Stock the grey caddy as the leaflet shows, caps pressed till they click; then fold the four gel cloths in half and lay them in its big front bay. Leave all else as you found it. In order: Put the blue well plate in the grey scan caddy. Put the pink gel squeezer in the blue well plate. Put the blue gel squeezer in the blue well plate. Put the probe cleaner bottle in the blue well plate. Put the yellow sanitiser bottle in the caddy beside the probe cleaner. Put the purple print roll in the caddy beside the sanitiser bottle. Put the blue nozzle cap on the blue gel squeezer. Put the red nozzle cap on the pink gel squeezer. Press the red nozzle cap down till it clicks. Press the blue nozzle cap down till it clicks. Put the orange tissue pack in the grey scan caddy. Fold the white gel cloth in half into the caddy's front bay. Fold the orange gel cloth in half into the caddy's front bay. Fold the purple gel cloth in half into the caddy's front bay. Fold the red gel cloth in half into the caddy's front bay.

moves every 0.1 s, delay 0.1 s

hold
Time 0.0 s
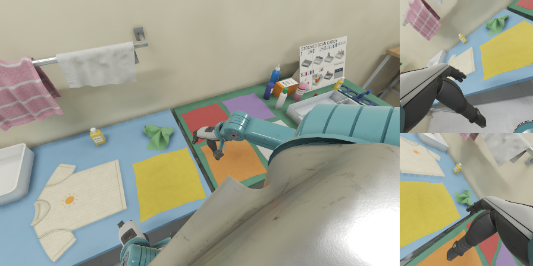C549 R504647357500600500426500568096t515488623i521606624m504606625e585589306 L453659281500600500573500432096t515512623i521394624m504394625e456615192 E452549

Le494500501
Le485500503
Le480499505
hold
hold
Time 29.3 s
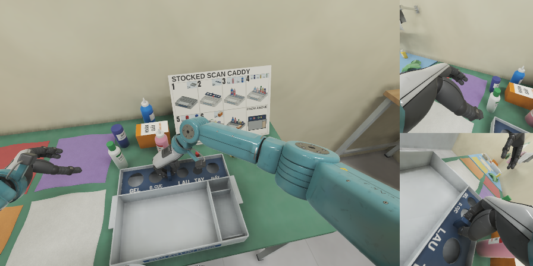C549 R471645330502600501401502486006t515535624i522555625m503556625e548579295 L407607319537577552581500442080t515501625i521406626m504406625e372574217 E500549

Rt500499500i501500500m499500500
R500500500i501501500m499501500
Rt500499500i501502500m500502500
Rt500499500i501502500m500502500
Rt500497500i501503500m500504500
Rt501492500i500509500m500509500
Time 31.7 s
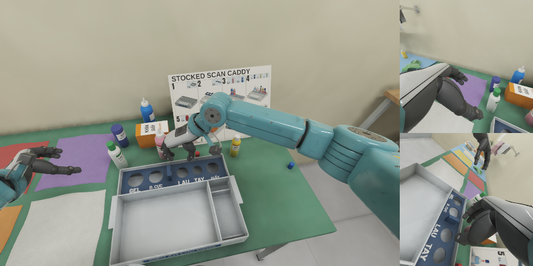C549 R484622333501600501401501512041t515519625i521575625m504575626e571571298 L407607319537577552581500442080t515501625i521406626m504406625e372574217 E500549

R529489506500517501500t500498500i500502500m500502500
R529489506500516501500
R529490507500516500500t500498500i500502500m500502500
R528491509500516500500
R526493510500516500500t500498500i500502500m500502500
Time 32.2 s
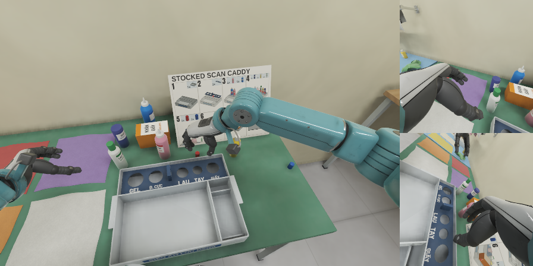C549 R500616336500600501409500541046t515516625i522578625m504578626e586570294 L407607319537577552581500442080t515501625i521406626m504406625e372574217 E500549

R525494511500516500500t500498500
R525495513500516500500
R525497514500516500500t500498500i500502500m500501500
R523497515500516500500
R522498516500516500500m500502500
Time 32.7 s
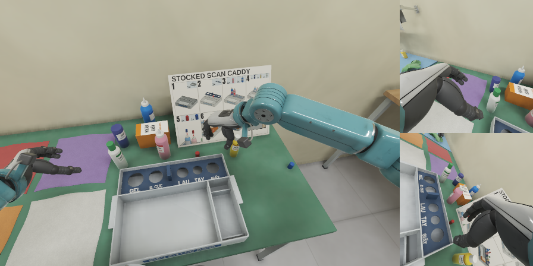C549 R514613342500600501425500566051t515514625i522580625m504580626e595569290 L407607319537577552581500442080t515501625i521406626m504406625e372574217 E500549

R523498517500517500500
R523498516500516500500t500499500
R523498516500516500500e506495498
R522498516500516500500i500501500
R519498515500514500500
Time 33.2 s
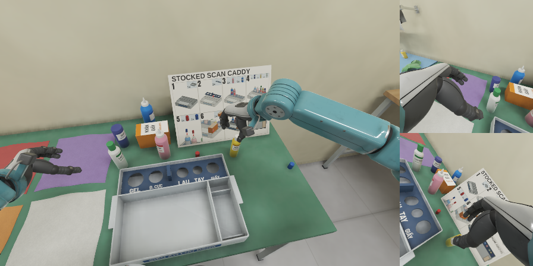C549 R526612350500600500448500585054t515512625i522581625m504582626e599568288 L407607319537577552581500442080t515501625i521406626m504406625e372574217 E500549

R516499512500512500500
R513499509500509499500
R509499506500506499500
R504499503500503500500
hold
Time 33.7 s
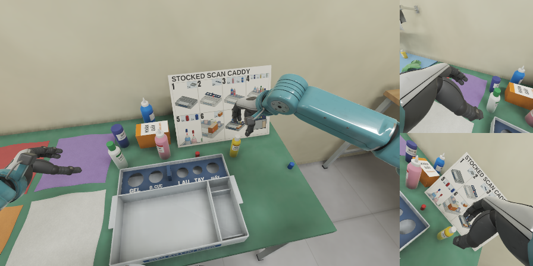C549 R534612356500600500466500594054t515512625i522582625m504582626e599567288 L407607319537577552581500442080t515501625i521406626m504406625e372574217 E500549

hold
L507501504501500499500
L516502509502500499500
L524504514503500498500
L529505517503500497500
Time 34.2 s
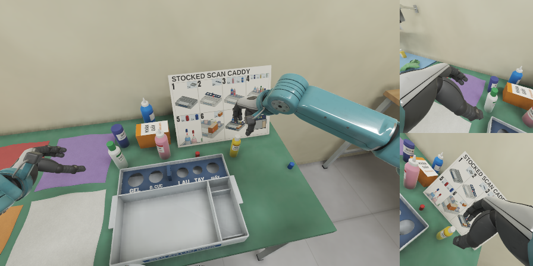C549 R534612356500600500467500594054t515512625i522582625m504582626e600567288 L410607321538576553581500442080t515501625i521406626m504406625e373576220 E500549

L532505518503500497500
L533504518504500498500e523532524
L533505518504500497500t500496500i500502500m500501500e526530522
L533505518504500497500t500499500i500501500e528528520
L533506518504500497500t500497500i500502500m500502500e529525519
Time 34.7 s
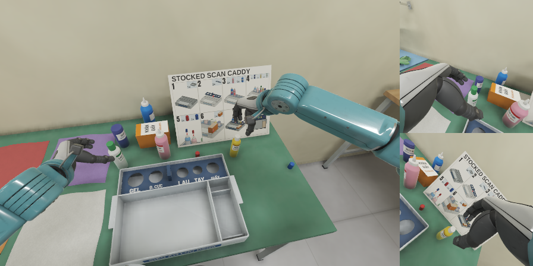C549 R534612356500600500467500594054t515512625i522582625m504582626e600567288 L427610330541570558582500442078t515500625i521407625m504406625e383592232 E500549

L532507518503500498500t499500500i500501500m500501500
L530510519503500498500t500501500i500499500
L529513520503500498500t500501500i501500500
L526518520
L523522520501500499500t500499500i500501500m500501500
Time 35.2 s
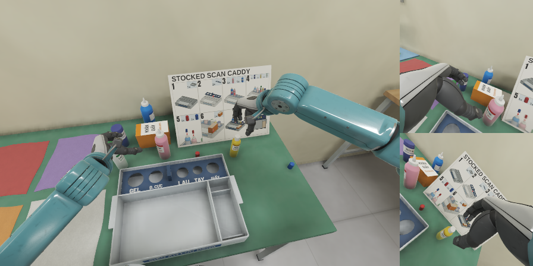C549 R534612356500600500467500594054t515512625i522582625m504582626e600567288 L445615341544565562582500442076t515499625i521408625m504408625e403606243 E500549

L520524520t500497500i500502500
L519525520t500499500m500502500e519506514
L518525521t500497500i500502500
L517525521t500492500i500506500m500504499
L515522519t500499500i500501500m500501500
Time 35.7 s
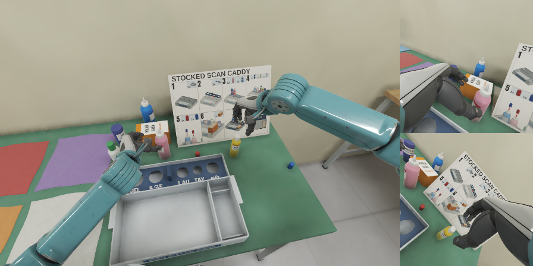C549 R534611356500600500467500594054t515512625i522582625m504582626e600567288 L455627351544564563582500442072t515497625i521410625m504409625e412609248 E500549

L512518517
L508513512
L506508508
L503504504
hold
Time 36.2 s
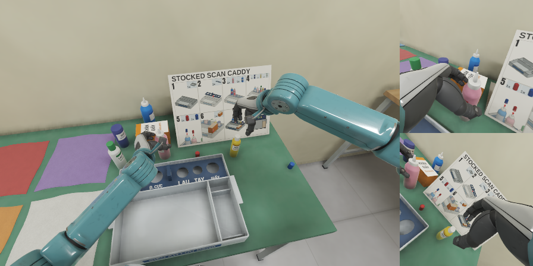C549 R534611356500600500467500594054t515512625i522582625m504582626e600567288 L461636359544564563582500442070t515496625i521411625m504410625e421610254 E500549

hold
Lt500499500i500502500m500503500
Lt500496500i500505500m500505500
Lm500505500
Lt500496500i500505500m500505500
Lt500496500i500505500m500505500
Li500505500m500505500
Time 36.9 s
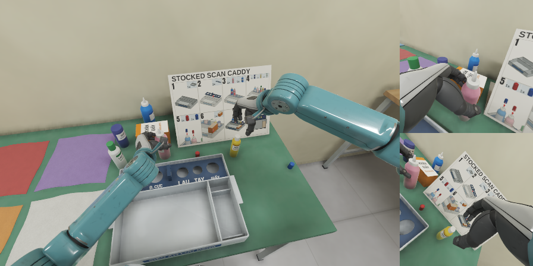C549 R534611356500600500467500594054t515512625i522582625m504582626e600567288 L461635359544564563582500442061t515492625i521416625m504416625e421610254 E500549

Lt500496500i500505500m500505500
Lt500496500i500505500m500505500
Lt500496500i500505500m500505500
Lt500496500i500501500m500505500
Lt500496500i500499500m500505500
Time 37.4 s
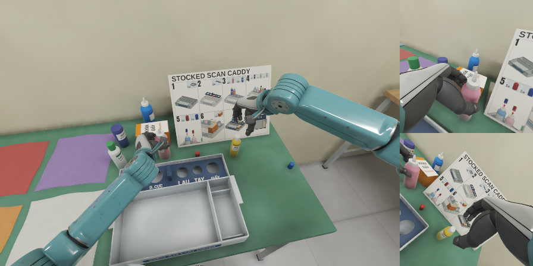C549 R534611356500600500467500594054t515512625i522582625m504582626e600567288 L461635359544564563582500442047t515486625i521424626m504424625e421610254 E500549

Lt500495500m500502500
Lt500499500i500502500
Lt500494499i500506499m500503499
Lt501488498i499509499m500506498
Lt501484497i499510498m500507498
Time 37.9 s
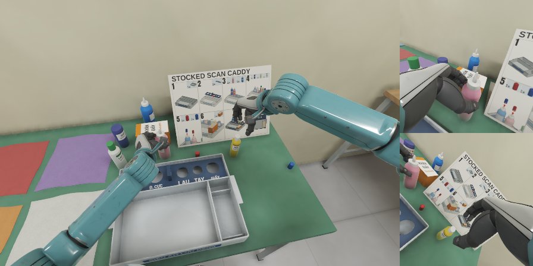C549 R534611356500600500467500594054t515512625i522582625m504582626e600567288 L461636359544564563582500442042t515483625i521426625m504426626e421610254 E500549

hold
L500500500t501484497i500511498m500508498
hold
hold
L500493500
L500485500
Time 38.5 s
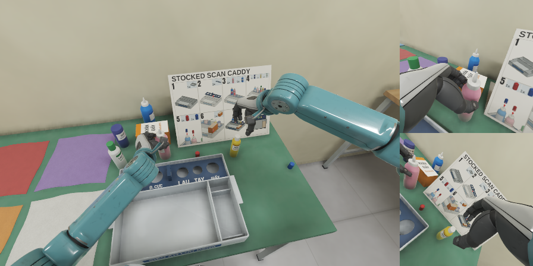C549 R534611356500600500467500594054t515512625i522582625m504582626e600567288 L461635359544564563582500442040t515482624i521427625m504427625e421610254 E500549

L500476500e494496506
L500471500
L500469500500501500500
L499470498
L499473492500503500500
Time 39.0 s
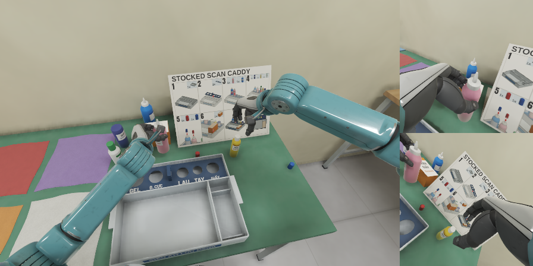C549 R534612356500600500467500594054t515512625i522582625m504582626e600567288 L461621359545564562581500442040t515482624i521427625m504427625e418608257 E500549

L498477485500505500500
L497484478500506500500e479497489
L496491473500508500500
L496497471500509500500
L496499471500509500500
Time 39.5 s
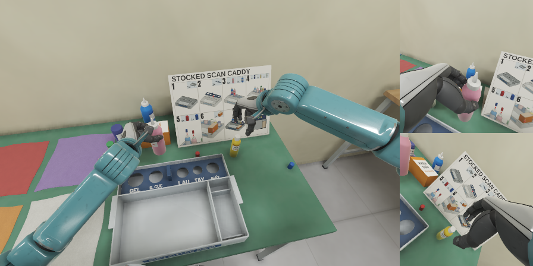C549 R534612356500600500467500594054t515512625i522582625m504582626e600567288 L460614349551564557575500433040t515482624i521427625m504427625e410607253 E500549

L496499471500509500500
L496500471500509500500
L496502471500509500500e473488478
L496505473500508499500e474486479
L497511481500506499500
